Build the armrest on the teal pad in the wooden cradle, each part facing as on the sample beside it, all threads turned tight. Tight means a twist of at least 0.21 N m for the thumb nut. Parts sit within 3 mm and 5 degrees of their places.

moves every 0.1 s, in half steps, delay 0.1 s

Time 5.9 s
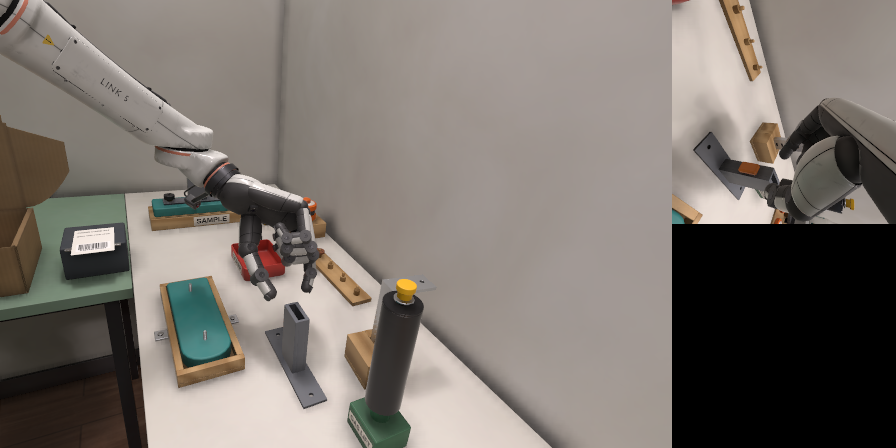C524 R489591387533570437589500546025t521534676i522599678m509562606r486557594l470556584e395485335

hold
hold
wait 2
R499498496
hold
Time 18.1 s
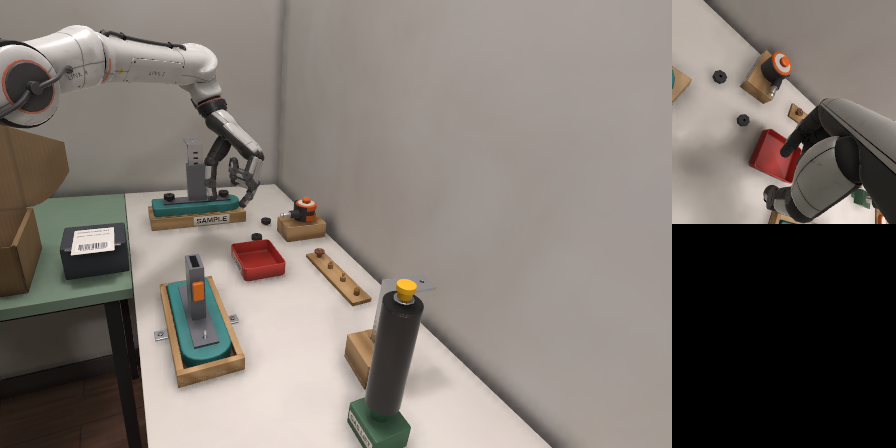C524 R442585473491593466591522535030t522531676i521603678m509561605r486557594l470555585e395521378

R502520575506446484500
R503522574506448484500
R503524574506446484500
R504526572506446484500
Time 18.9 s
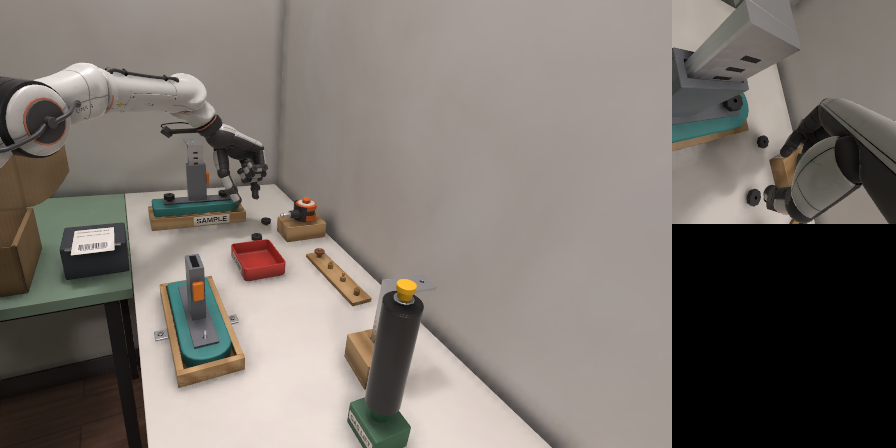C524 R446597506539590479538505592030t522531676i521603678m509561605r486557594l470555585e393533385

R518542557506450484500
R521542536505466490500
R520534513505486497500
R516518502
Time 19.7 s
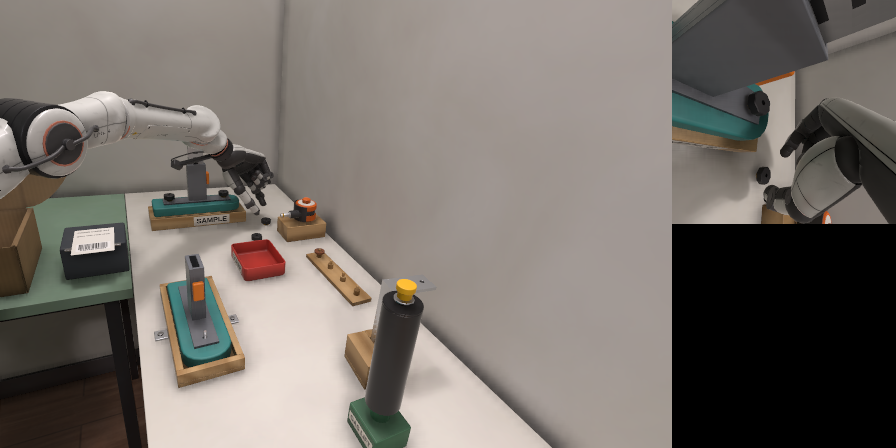C524 R451607517552586495508501600030t522531676i521603678m509561605r486557594l470555585e396537386

R501498497
hold
R501500497t500502500i500496500
R509516496500496500500t500504500i500494500
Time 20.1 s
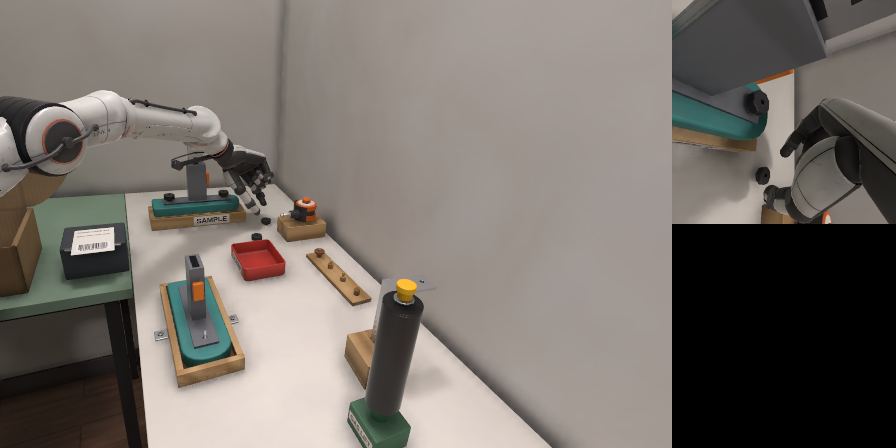C524 R451607517552586496508500600030t522531676i521603678m509561605r486557594l470555585e396537386

R518532495501490502500
R521540496501490502500t500504501i500494500
R519532497501494502500i500494500
R515524497500496500500t500504500i500494500
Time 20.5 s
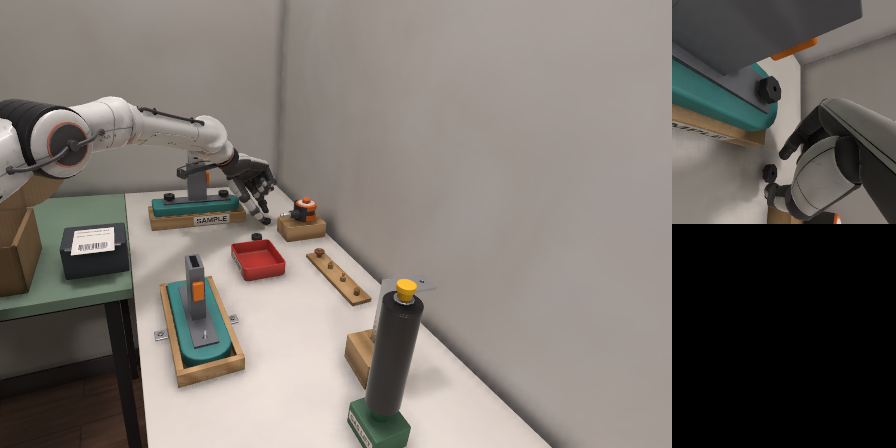C524 R454614517551586498503500600022t522536677i522596678m509561605r486557594l470555585e399539386

R511516498t500506500i500494500
R505510497t499506500i500494500
R505506497t499505500i500493500
Rt500505500i501493500
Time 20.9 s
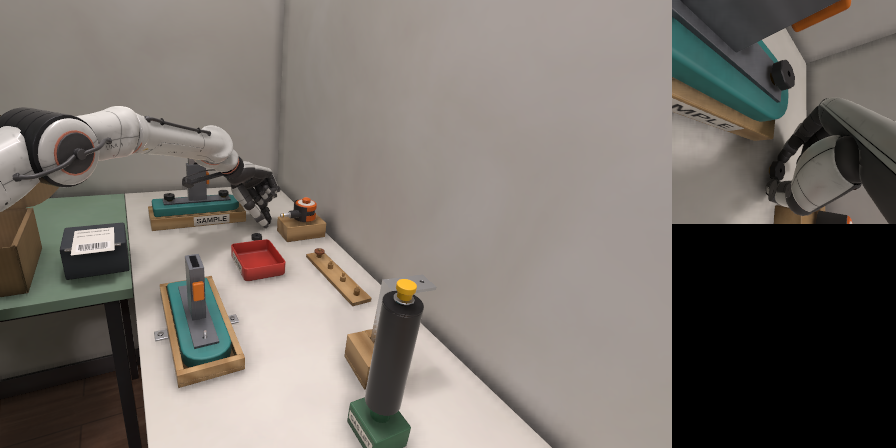C524 R456617517552586499501500600013t521541677i522590679m509562605r486557594l470555585e400541386

Rt500504499i500495499
Rt501510497i501491497m500500497r500500497l500501497
Rt501515496i502486495m500499495r500500496l501501496
Rt502516495i503484494r500500496
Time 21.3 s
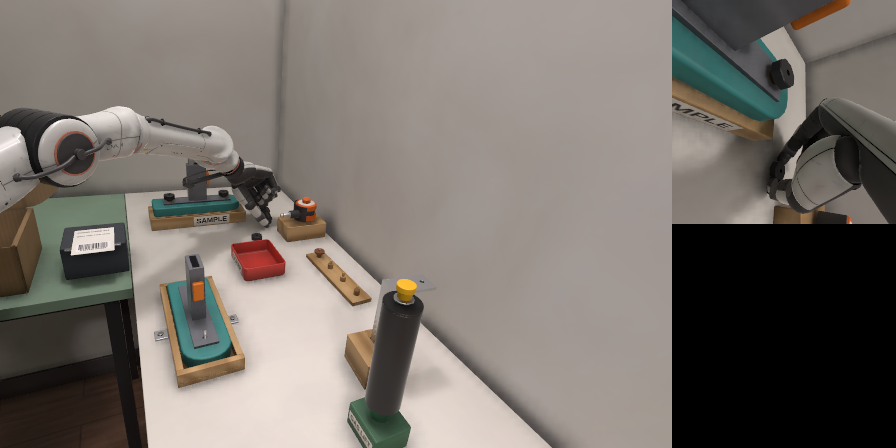C524 R457617517552586500501500600011t521543677i522588679m509562604r486557592l469556583e400541386

Rt502516496i503483495m500500495r500500496l501501496
Rt501516496m500500495r500500496
R499496496r500501496l501501497
R499486496m500500496r500501496l500501497
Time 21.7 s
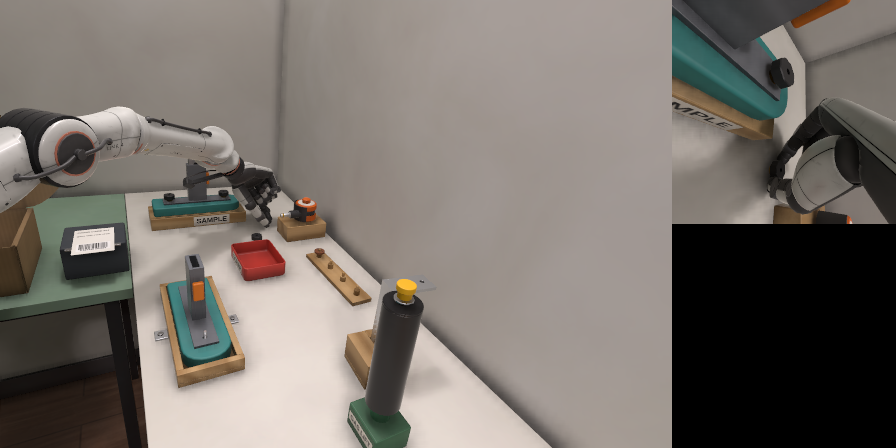C524 R457617517552586499501500600010t522544677i522588678m509562598r486557587l470557578e400541386

R500462493500502500500m500500496r500501496l500501497
R497440485500510500500t501511497i502488496m500500496r500501496l500501497
R492436462497530502500t501513497i502486496m500500496r500501496l500501497
R490444437495548503500t500511497i501488496m500501496l500501497
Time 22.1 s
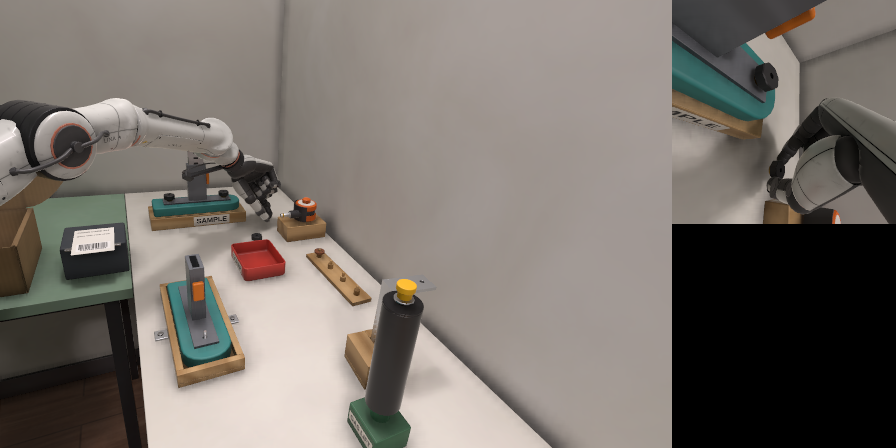C524 R457609515551586496507500600010t522543677i522588678m509562593r486558583l469558575e399535385

R495452422497558502500t501513497i502486496r499502498
R499462415496560501500t501515496i502485495m500502498
R503472410494560499500t501516496i502484495r499502499
R504478407496560498500m500501499r500502499
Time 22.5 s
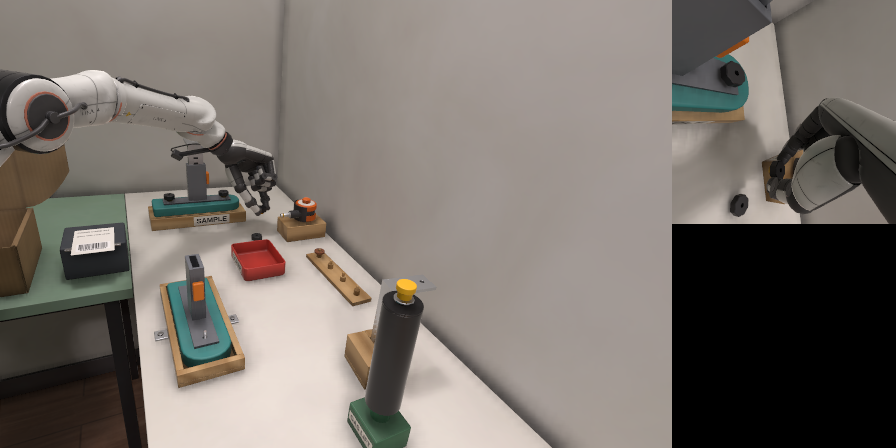C524 R455601498543587475547502588011t522543677i522587678m509563590r486560580l469559572e394525381

R508484406496560498500
R510486405496560498500
R512490401496562498500
R511492400496562498500
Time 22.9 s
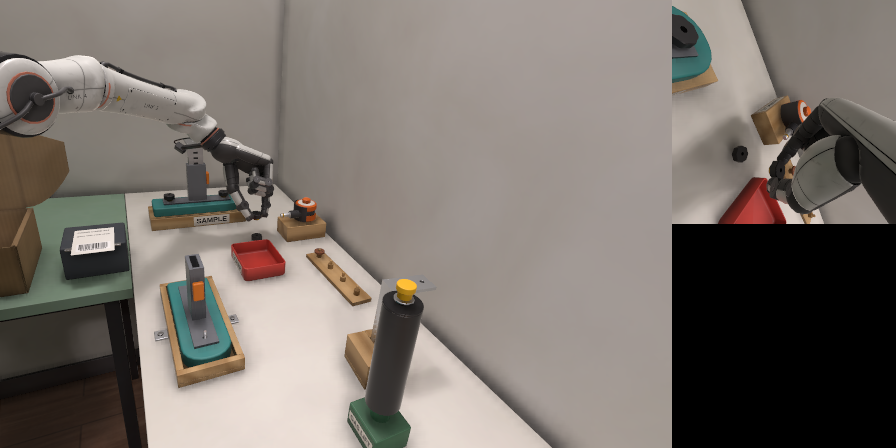C524 R457597477529587460580501560011t522543677i522587678m509564589r486561580l469559572e393521379

R512494401496560501500
R514494400497560499500
R514496400497560499500
R514498400496562501500
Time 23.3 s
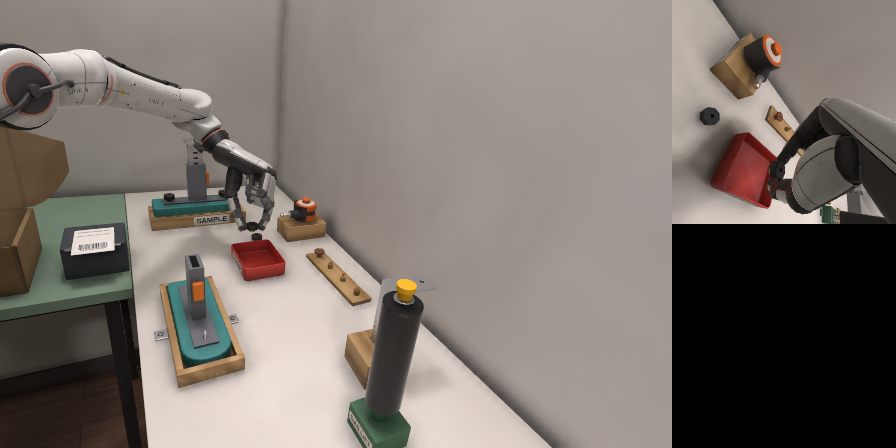C524 R459597456509588453598501520011t522543677i522587678m509564589r486561580l469559572e396518376

R515496402496562501500
R515498402496560501500
R516498404497560499500
R514498405497560499500
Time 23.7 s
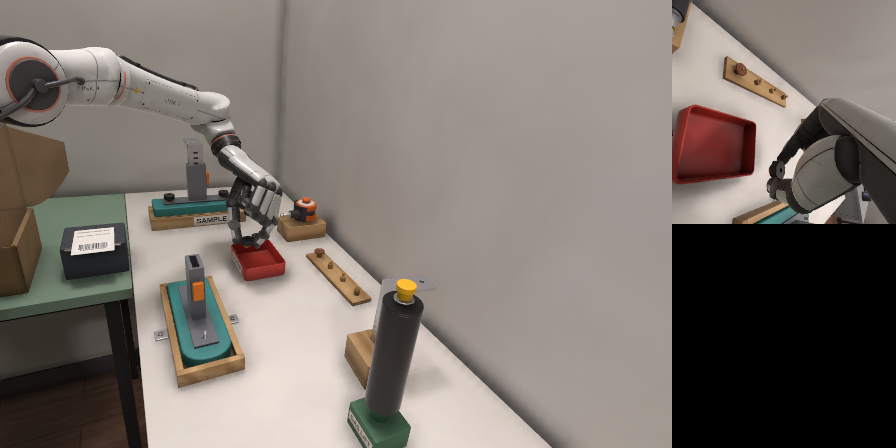C524 R461596436488588454597501475011t522543677i522587678m509564589r486561580l469559572e402516373

R514498407497560502500
R514498407499562503500
R512500413499560503500
R512496416498558501500
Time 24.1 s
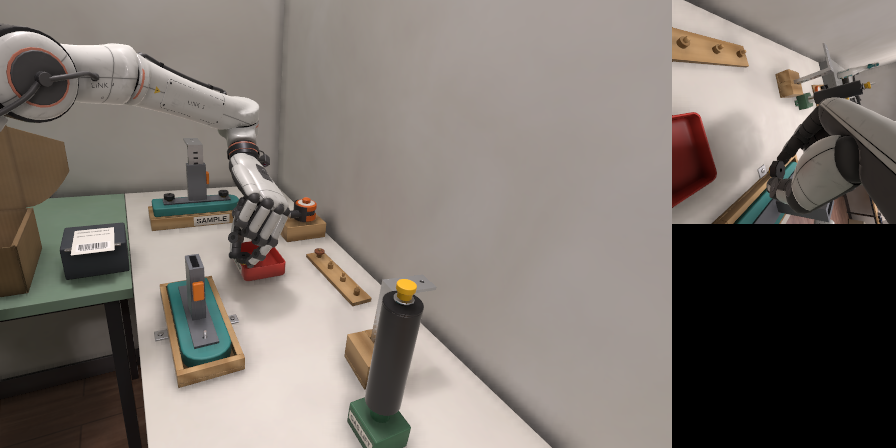C524 R463596418469589466577502436011t522543677i522587678m509564589r486561580l469559572e410513366

R509496418498560501500
R507496419499560503500
R506496425499558503500
R505496427498560504500
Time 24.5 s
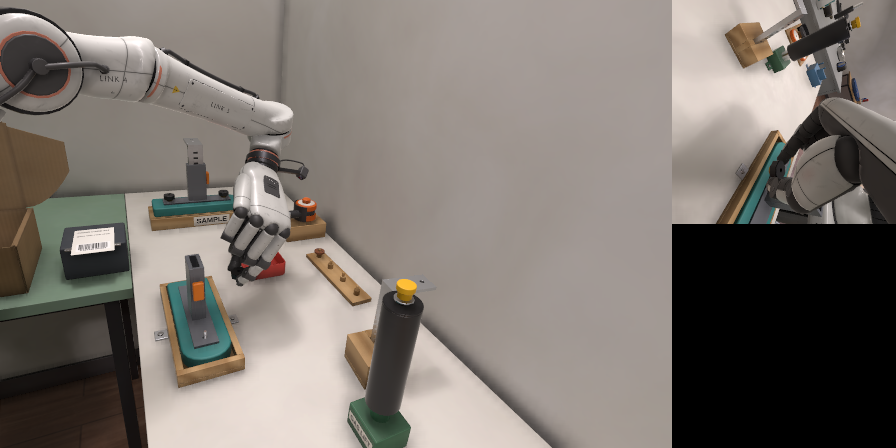C524 R464596402457589484542504409011t522543677i522587678m509564589r486561580l469559572e416508358

R501496432498560504500
R498496435499560503500
R494494439499560503500
R490494444499558506500
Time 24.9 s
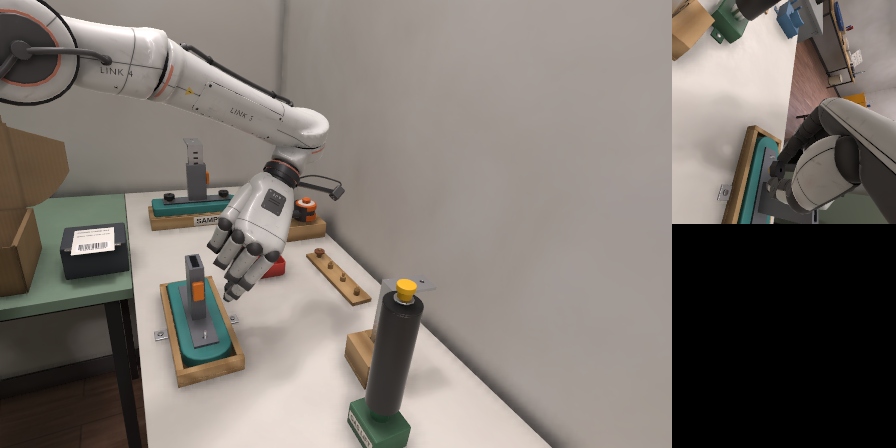C524 R464595389453588505498504400011t522543677i522587678m509564589r486561580l469559572e421504348

R484496450497558507500
R480498458497558507500
R474502464497560507500
R474506471497556507500
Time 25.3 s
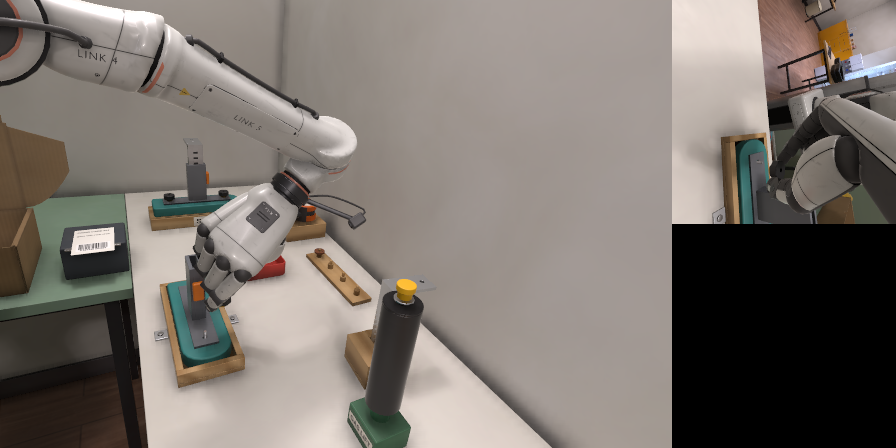C524 R461594381457587524455503411011t522543677i522587678m509564589r486561580l469559572e422498337

R475518480498546504500
R480530487499534503500
R487534492499518503500
R495530496
